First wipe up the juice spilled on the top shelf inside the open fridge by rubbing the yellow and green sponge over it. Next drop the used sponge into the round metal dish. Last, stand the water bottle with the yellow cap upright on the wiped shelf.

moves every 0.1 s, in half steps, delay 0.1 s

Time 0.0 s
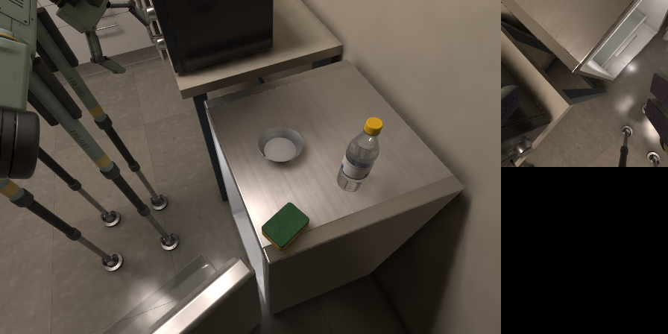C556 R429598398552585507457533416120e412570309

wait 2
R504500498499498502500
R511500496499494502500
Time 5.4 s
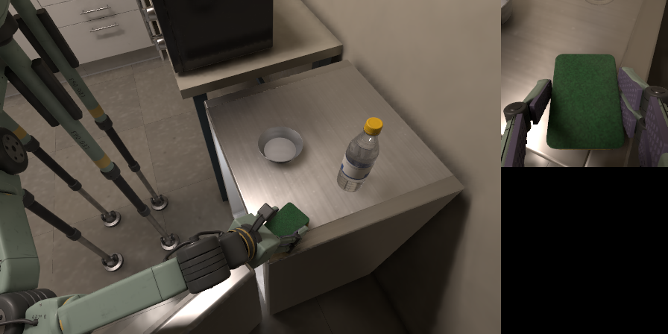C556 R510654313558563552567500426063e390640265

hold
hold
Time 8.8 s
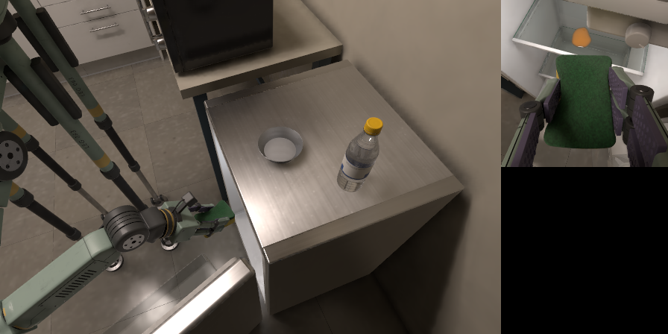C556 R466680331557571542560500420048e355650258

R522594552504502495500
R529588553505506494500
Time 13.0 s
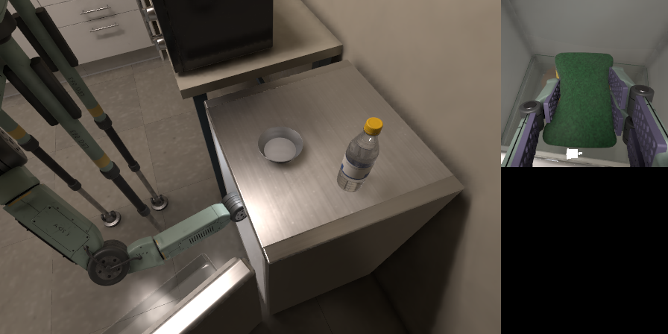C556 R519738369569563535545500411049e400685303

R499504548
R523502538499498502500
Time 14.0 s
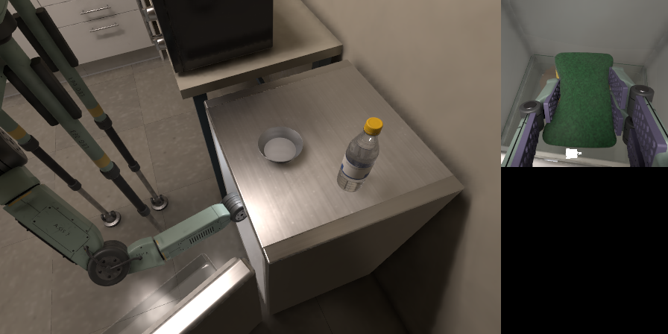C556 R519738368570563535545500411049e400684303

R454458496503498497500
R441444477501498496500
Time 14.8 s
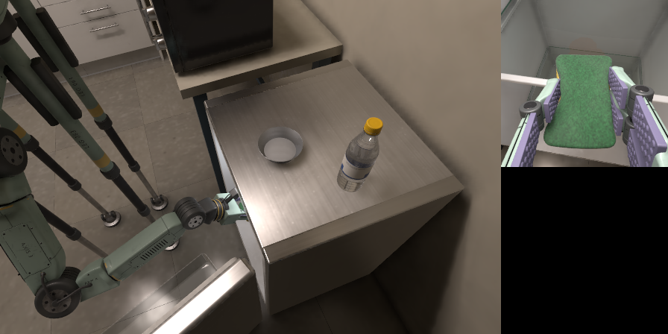C556 R489720357570561538548500412048e372689287

R454478480499496502500
R476488491
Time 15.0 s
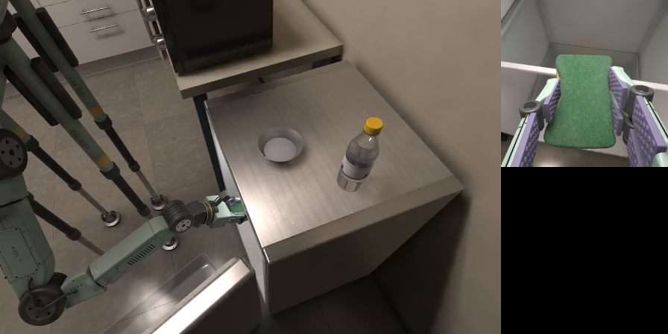C556 R482717354569561539549500413048e365687283

hold
hold
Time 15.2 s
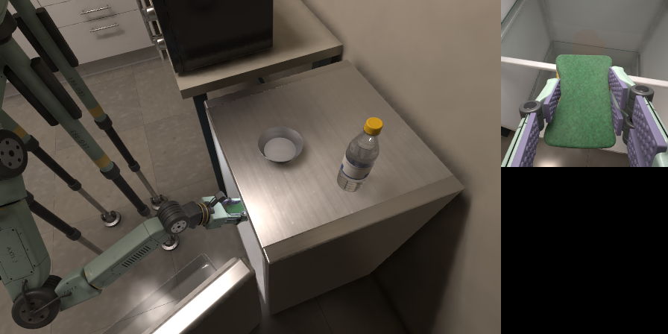C556 R481716353569561539549499413048e363686281

R500500500
R498496499
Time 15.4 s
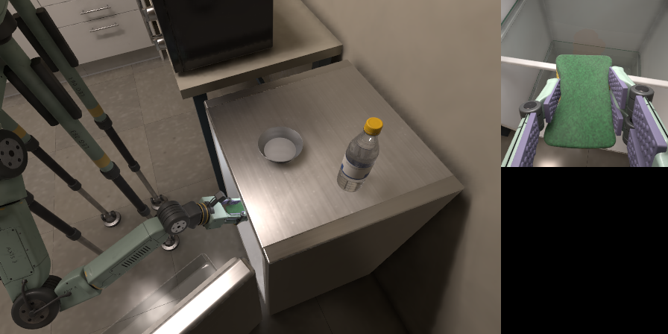C556 R481716353569561539549500413048e363686281

R488476495499496504500
R475452492496492507500
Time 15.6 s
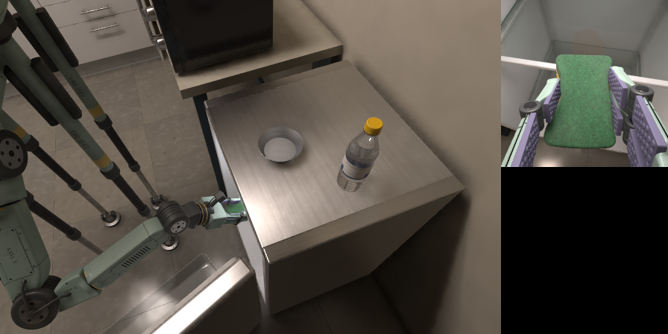C556 R480715353568562539550500413048e363686281

R463426488494490510500
R456410487493488512500
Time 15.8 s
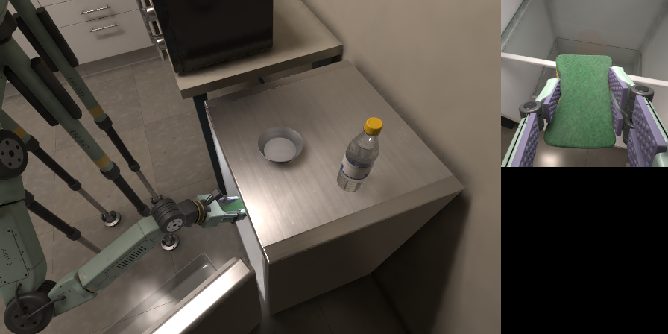C556 R477709352565564540553500415048e363682277

R453400487493486512500
R455398486494486510500
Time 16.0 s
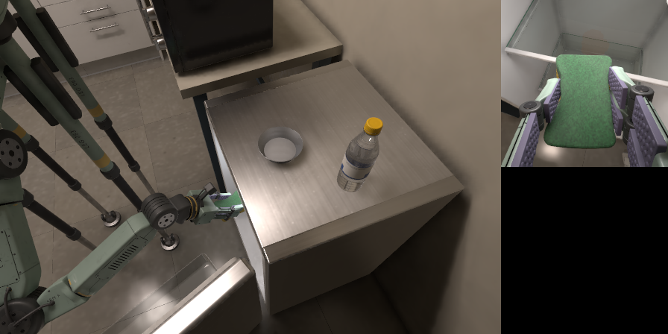C556 R472699350561568541556500417048e364676272

R455396486495486509500
R456398487495486506500
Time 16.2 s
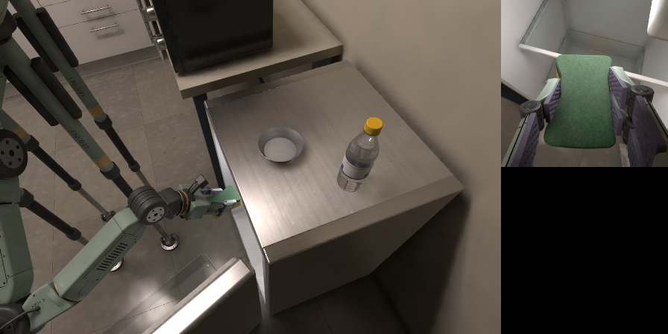C556 R467688349556571542560500420048e366668267

R461396488496488505500
R466392490497490503500
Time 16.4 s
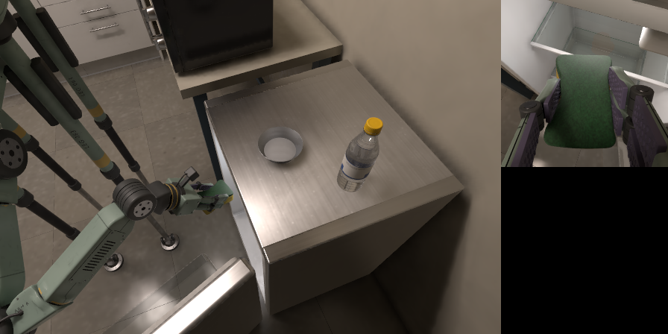C556 R463677347553573543564499423048e366660264

R481390495500490503500
R499392502502492501500
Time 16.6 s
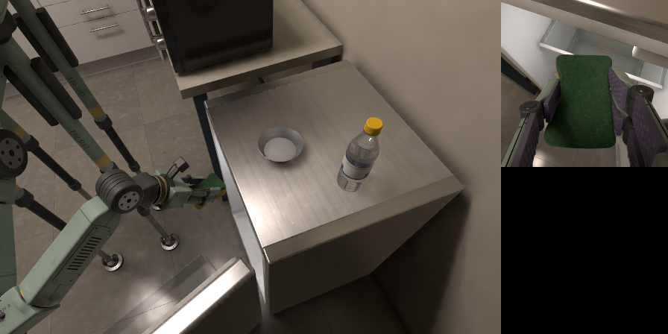C556 R460666346551574544566499425048e367653261

R528398513504494495500
R555410525506496492500
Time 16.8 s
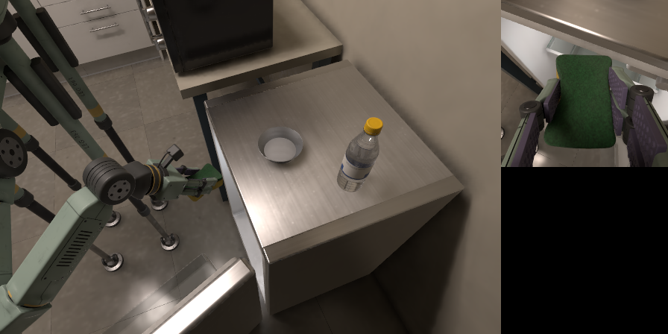C556 R460654346550574546568500427048e370646259

R578428534509496492500
R593444539509496492500
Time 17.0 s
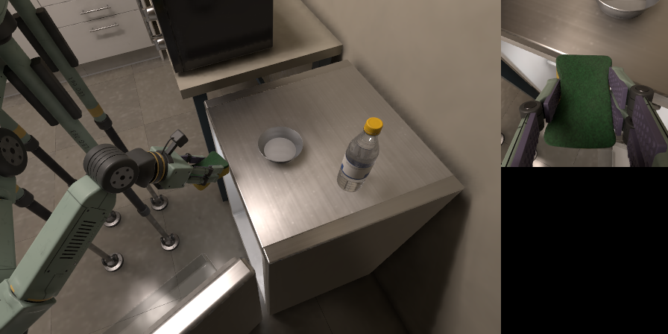C556 R467645350551571549569500428048e377640260

R594464537506498492500
R594476534506498492500
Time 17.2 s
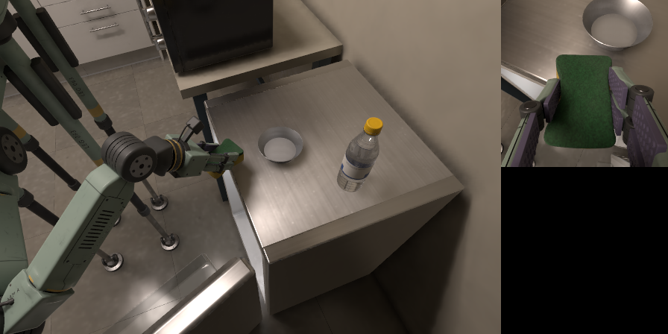C556 R477640354551569551571500429048e386637263

R578486529
R553494518
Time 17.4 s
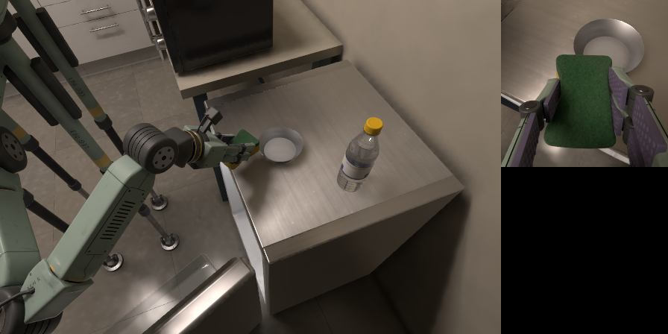C556 R486638358552567553571500430048e394635267

R528498510
hold
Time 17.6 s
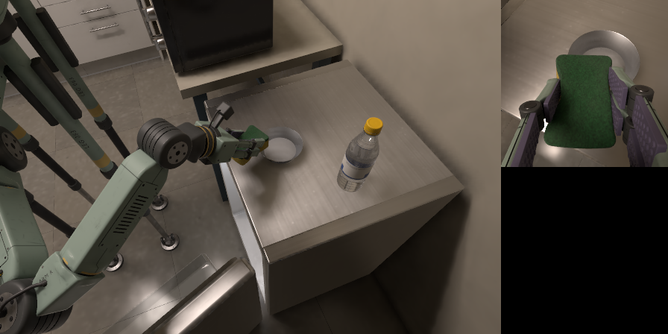C556 R491637360552566553571500430048e398633270

hold
R498500499501500498500
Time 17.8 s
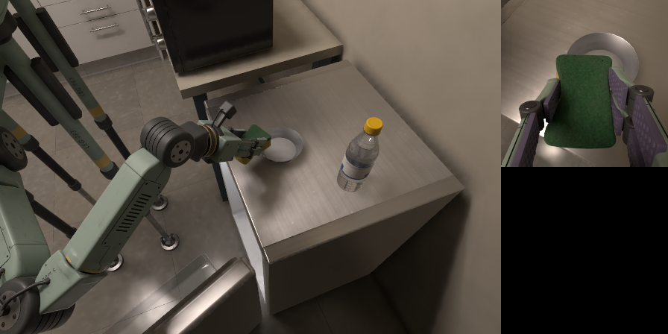C556 R491637360553566553571500430048e399633270

R500500500
R504500501
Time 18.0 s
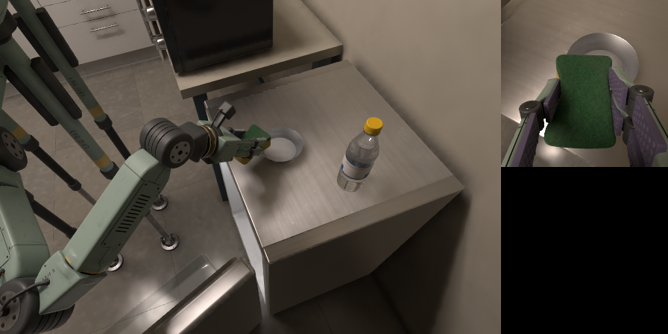C556 R491637360553566554571500430048e399633270

R518500507501500498500
R535500514
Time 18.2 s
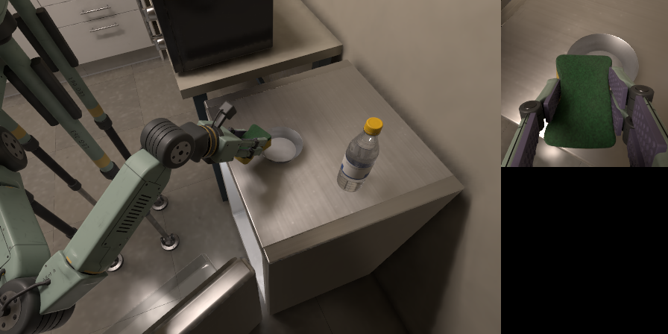C556 R492637360553565554571500430048e399634270

R556504523501498498500
R568512528503498497500
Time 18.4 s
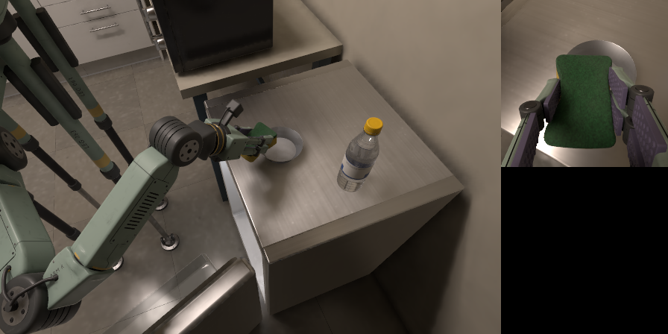C556 R497637362553565554571500430048e402633272

R567526530
R553536527
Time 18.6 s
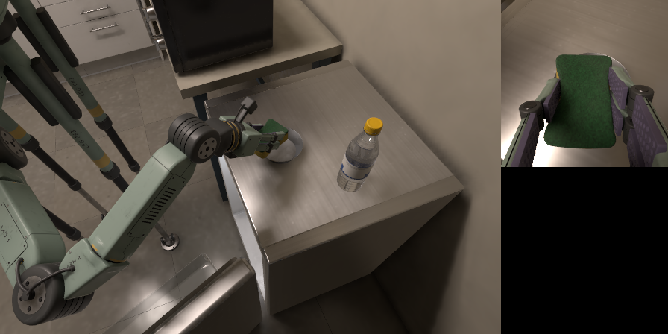C556 R504639365553564556572500431048e407633276

R536538520500500497500e521528525
R518532510500500497527e507524511
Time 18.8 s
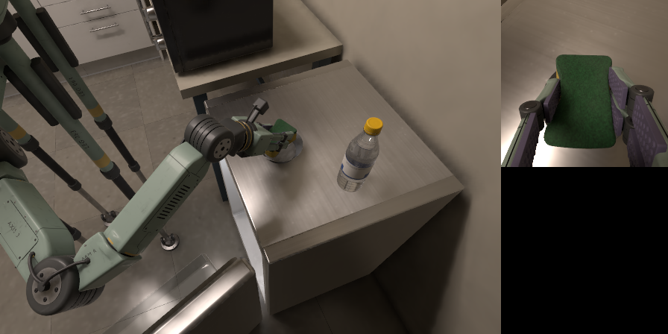C556 R509643368553564556572500431048e410634280

R506520502501500498500e500514503
hold
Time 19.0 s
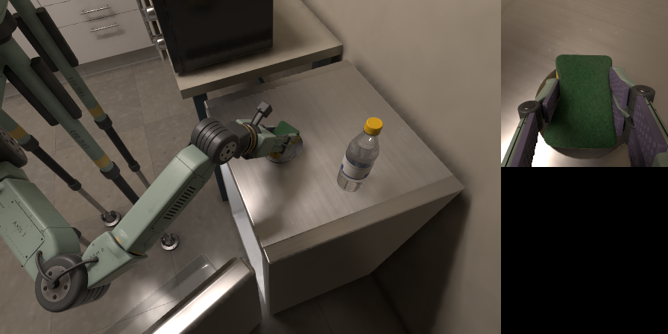C556 R510646369554563556572500431053e411637281

R500500500
hold
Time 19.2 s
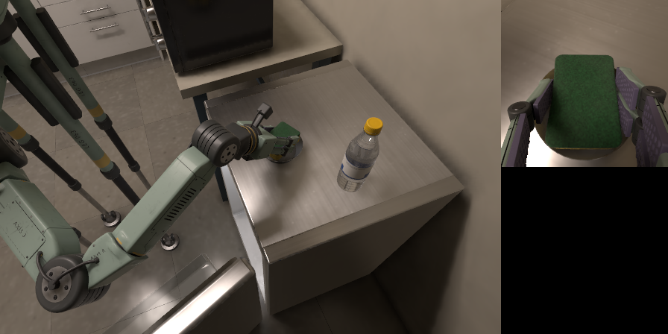C556 R511646369554563556572500431066e411638281

hold
hold
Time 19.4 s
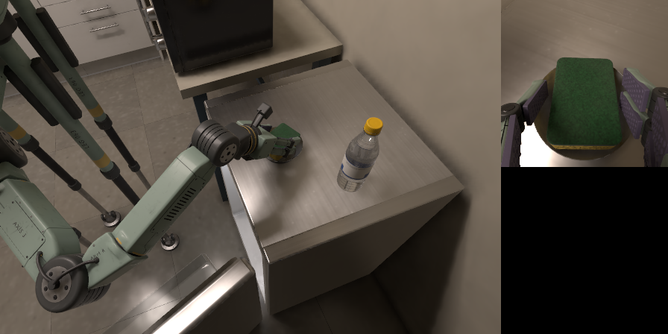C556 R510646369554563556572500431076e411638281

hold
R501478496500500500540
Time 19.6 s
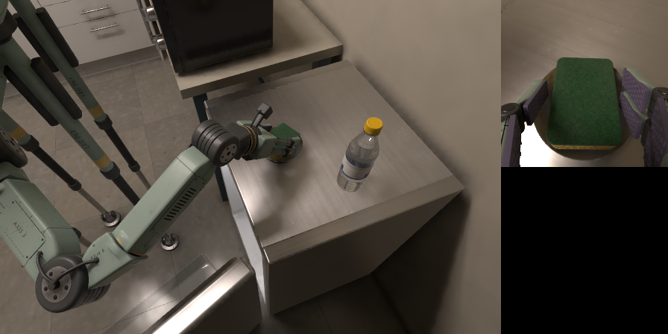C556 R510646369554563556572500431076e411638281

R502454488500502500540
R510436469503504497540
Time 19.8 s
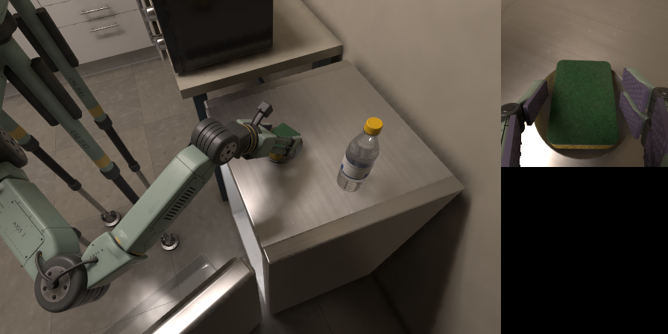C556 R511643368554563556572500431076e411637281

R520434449504506495540
R531450429504508495540
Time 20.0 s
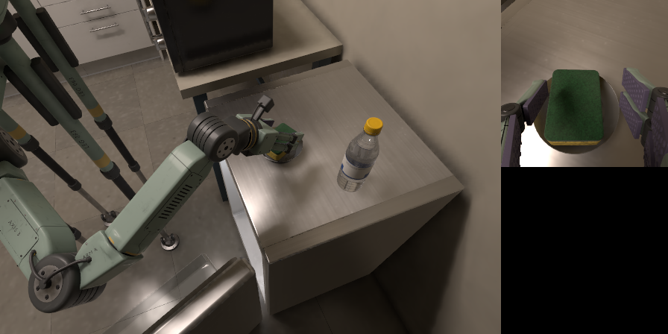C556 R512636365556562556571500429076e411633280

R538464417505512494540
R545478409508512491540
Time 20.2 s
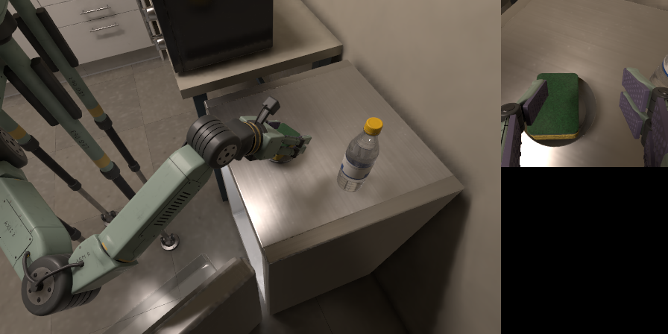C556 R516631357558560555569500427077e410631279

R547486409509512489540
R548492415509512489500
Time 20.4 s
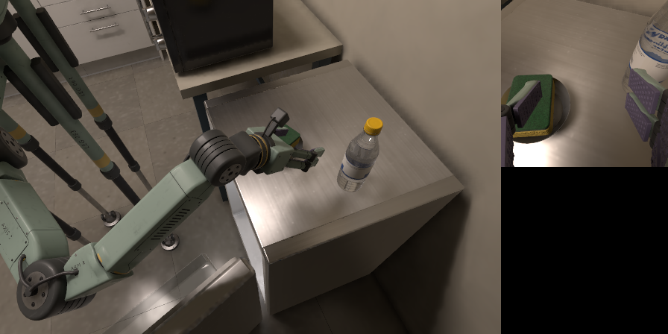C556 R521629347563556554565500424091e409632278

R546492424509512489500
R537498440506510490500
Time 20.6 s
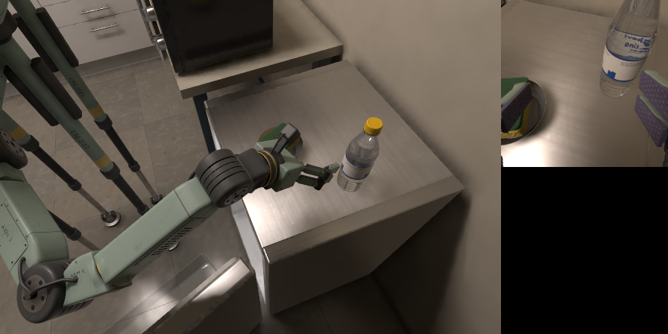C556 R526628338567552553562500422108e408633277

R528502461505506491500
R515500482
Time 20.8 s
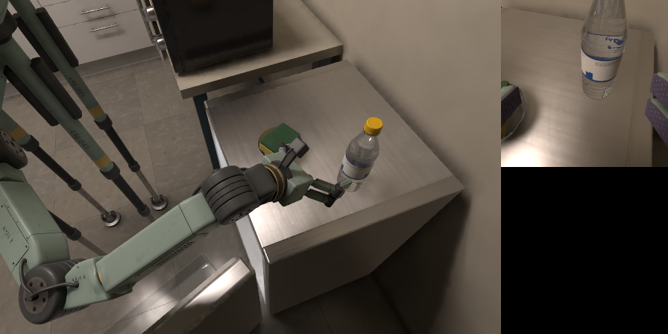C556 R530628333570548552560500420120e408635277

R505500494501502498500
hold
